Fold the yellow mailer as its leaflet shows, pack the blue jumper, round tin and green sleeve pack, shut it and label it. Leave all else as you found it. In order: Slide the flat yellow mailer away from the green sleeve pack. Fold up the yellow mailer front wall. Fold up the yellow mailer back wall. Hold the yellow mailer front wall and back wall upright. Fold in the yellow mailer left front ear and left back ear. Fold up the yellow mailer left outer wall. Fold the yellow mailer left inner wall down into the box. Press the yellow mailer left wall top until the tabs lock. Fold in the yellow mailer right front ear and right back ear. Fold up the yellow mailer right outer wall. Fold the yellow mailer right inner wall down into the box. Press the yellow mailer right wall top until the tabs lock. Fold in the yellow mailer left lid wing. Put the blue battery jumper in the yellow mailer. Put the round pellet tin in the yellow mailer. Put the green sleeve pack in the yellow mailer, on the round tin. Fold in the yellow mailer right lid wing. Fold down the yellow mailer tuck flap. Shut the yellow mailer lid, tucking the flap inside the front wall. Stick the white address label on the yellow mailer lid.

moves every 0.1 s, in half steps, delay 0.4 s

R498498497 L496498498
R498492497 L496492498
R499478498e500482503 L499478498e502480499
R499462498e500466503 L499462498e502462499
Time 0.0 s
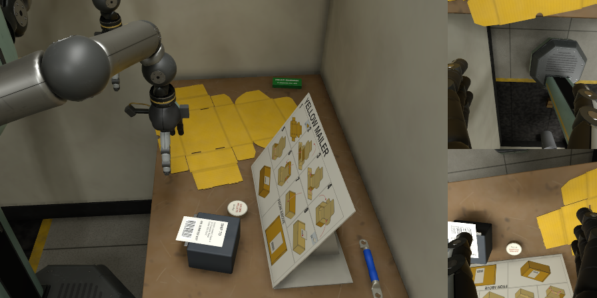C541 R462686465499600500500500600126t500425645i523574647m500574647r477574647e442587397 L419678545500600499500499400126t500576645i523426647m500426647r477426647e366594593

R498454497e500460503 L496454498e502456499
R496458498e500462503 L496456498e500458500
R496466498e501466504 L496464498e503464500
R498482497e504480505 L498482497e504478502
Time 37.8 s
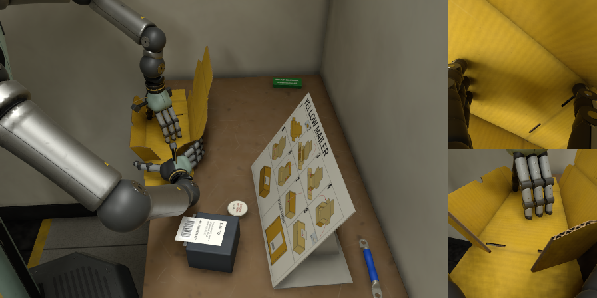C541 R453728508472519594595495529126t500398625i523603628m500601629r477602629e451655389 L443732547501600499436501577126t500575645i523426647m500426647r477426647e390628586

R500504510510508500500
R502510506510504500500i500502498
R501512504507502500500i500502498 Li500504502
hold
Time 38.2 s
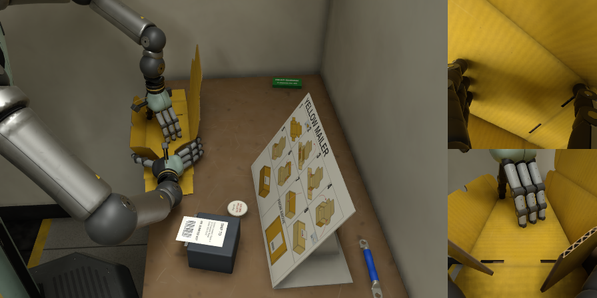C541 R451727512489514598599494512126t500398625i523600630m500601629r477602629e444661386 L443732547501600499436501577126t500576645i523426646m500426647r477426647e390628586

R500506503503500500500i500503498
hold
L497518500
R498506501
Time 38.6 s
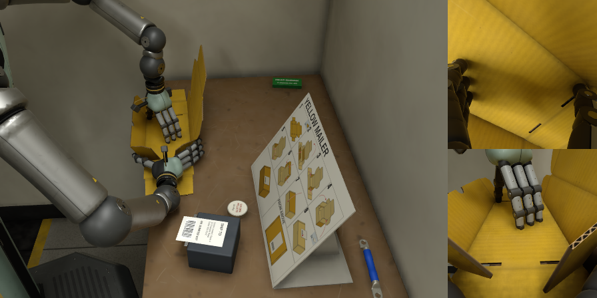C541 R452728513492509599599493509126t500397625i523601630m500601629r477602629e441665388 L443732547501600499436501577126t500576645i523426646m500426647r477426647e390628585

R498510501 L496516501
R498514501i500497502
R498518501
R498518501i500497503
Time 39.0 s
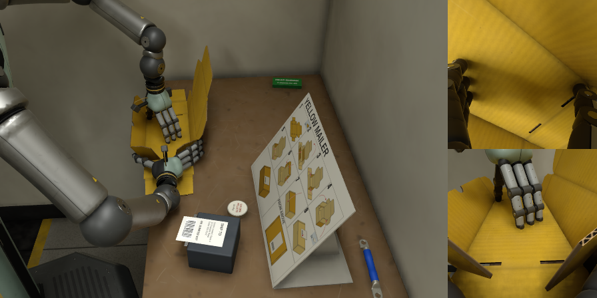C541 R452728513492509599599494509126t500397625i523605626m500601629r477602629e441665388 L443732547501600499436501577126t500576645i523426647m500426647r477426647e390628585

hold
R497518500i500498502
Ri500495504 L498518501
hold
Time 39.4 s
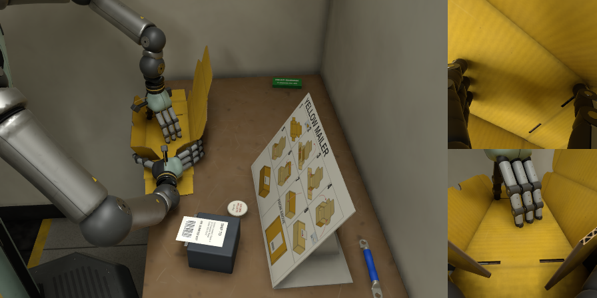C541 R452729513493511599599493508126t500397625i523603628m500601629r477602629e442665388 L443732547501600499436501577126t500576645i523426647m500426647r477426647e390628585

R497516500i500494504
Rt500501501
Ri500496503
Ri500498501 Lm500503500
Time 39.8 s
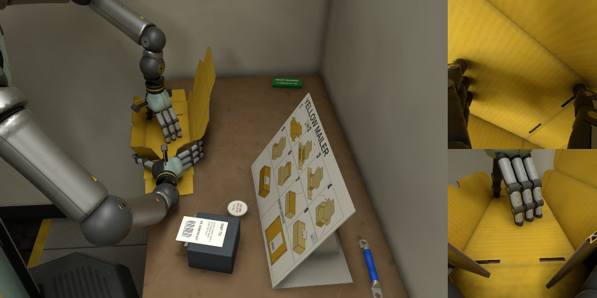C541 R452730513493513599599493508126t500397625i523604627m500601629r477602629e442665388 L443732547501600499436501577126t500576645i523426647m500426647r477426647e391628585

Rt500507507i500497503m500497503r500497503
Rt500513512i500489509m500487510r500485511 Li500503502
Rt500513512m500483512r500482513 Lm500502501
Rm500482511r500481512
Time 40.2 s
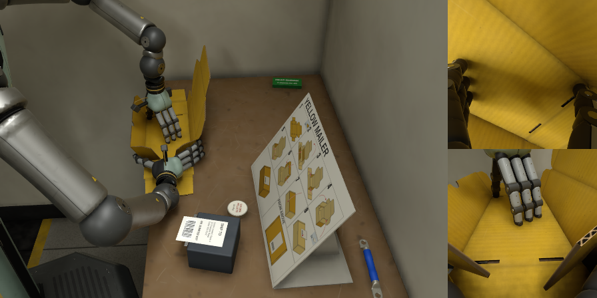C541 R452730513493513599599493508126t500397625i523600630m500601629r477602629e442665388 L443732547501600499436501577126t500576645i523426647m500426647r477426647e391628585

Rm500480510r500480510 Li500504501
Rm500480510r500480509
Rm500480509r500479508
Ri500494505m500482508r500479508 Lm500502502
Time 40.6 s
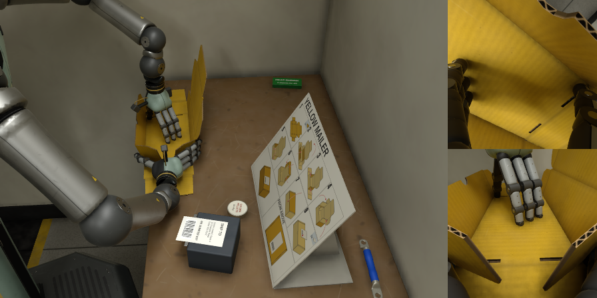C541 R452729513492513599599493509126t500402631i523600631m500592636r477589639e442664388 L443732547501600499436501577126t500576645i523426647m500426646r477426647e391628585

Ri500494504r500479507 Lr500503501
Li500503501
Lm500502501
Lt500490504
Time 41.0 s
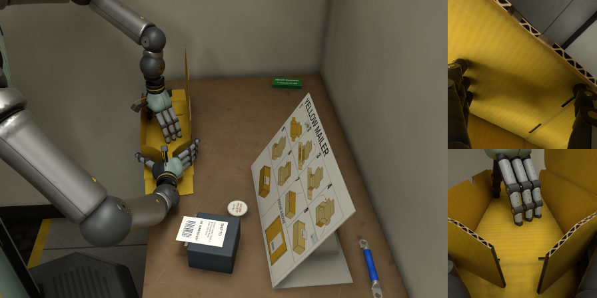C541 R453729512493512599599493508126t500404632i523591637m500582642r477579644e442665387 L444732547501600499436501577126t500576645i523426647m500426646r477426647e391628585

hold
hold
hold
Lm500502500
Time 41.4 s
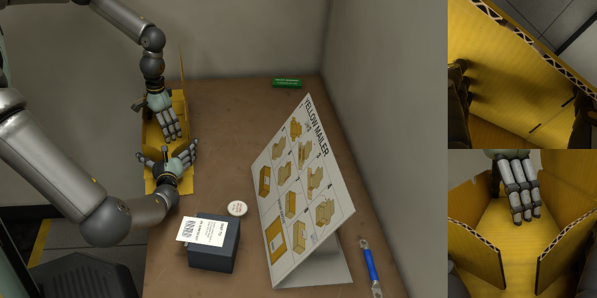C541 R453729512494512599599492507126t500404632i523587640m500579644r477576645e442665387 L444732547501600499436501577126t500576645i523426647m500426647r477426646e390628585

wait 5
L502464503502496503500
L504426505504490505500e518440504
L504412512502486503500t500499500i500499500m500499500r500500501e520410507
Ri500498502r500498502 L497418525504480505500t500506498r500498500e510408510
R493516500r500497503 L489438548504472502500t500508497i500498499r500498499e486438521
R494516502i500496502r500494504 L485458569503464500500e472454529
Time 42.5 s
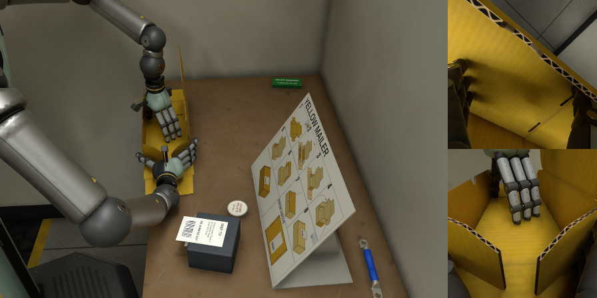C541 R453729512494512599599492507126t500404632i523587640m500578644r477576645e442665387 L443730547500600500435500576126t500571647i523428647m500427647r477428647e391627585

Ri500493504r500488506 L480476589501456502500e460466533
R494518502i500492504r500485506 L479486594500452500500e450484536
Ri500492505 L484494595497452500500e451492532
L491498590493454500500
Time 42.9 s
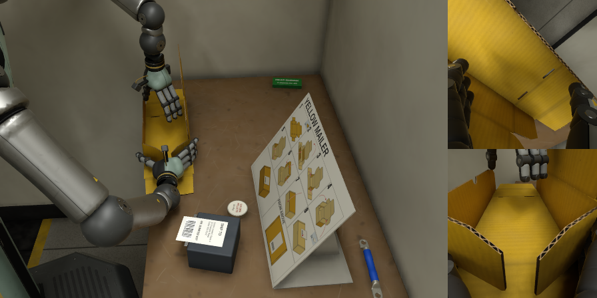C541 R453729513493512599599492508126t500404632i523588641m500578644r477579645e442664388 L444712552498600502424497565126t500572647i523427647m500426647r477427647e392609589

L505500582490454500500
L513506570487454503500
L521508567484454502500
L522510559483458501500
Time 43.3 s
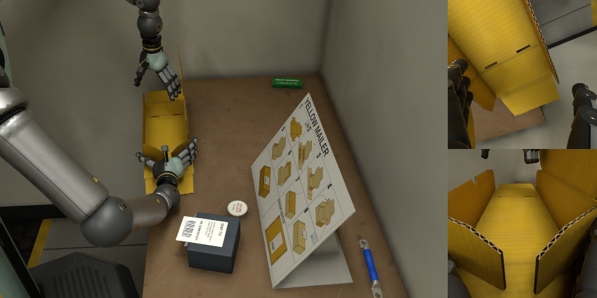C541 R453729513493512599599492508126t500404632i523585642m500577644r477578646e442665387 L439709572497600501407497535126t500575645i523426646m500426647r477426647e381604596

L512506536490474500500
L503502510497492500500
hold
hold
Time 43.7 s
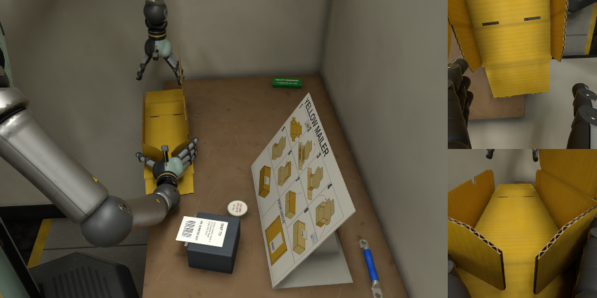C541 R453729513493512599599492508126t500404632i523586642m500577645r477577646e442665387 L442709589497599490400498501126t500575645i523426646m500426647r477426647e377607599

hold
hold
L502502503
L504502502
